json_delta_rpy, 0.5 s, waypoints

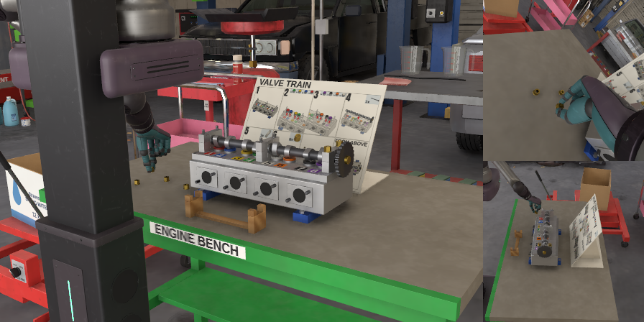R 345 287 64, 0 0 -100, 95 32 0, 2, tips 15 34 125, 16 58 126, 7 44 69, -10 41 61, -21 40 55. Base. Camera -735 -825 499, 77 57 -27, 59 -81 -3

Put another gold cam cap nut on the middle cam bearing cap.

{"arm": {"position": {"x": 2.1, "y": -21.8, "z": 54.6}, "rotation": {"roll": 0.3, "pitch": 0.4, "yaw": 26.5}, "grip": 0.00, "thumb": {"thumb_x": 1.2, "thumb_y": 12.4, "thumb_z": -3.8}, "index": {"index_x": 2.1, "index_y": -13.1, "index_z": -4.3}, "middle": {"middle_x": 0.0, "middle_y": 0.1, "middle_z": -4.9}, "ring": {"ring_x": 0.0, "ring_y": 0.4, "ring_z": -3.5}, "little": {"little_x": -0.3, "little_y": 0.9, "little_z": -3.4}}}
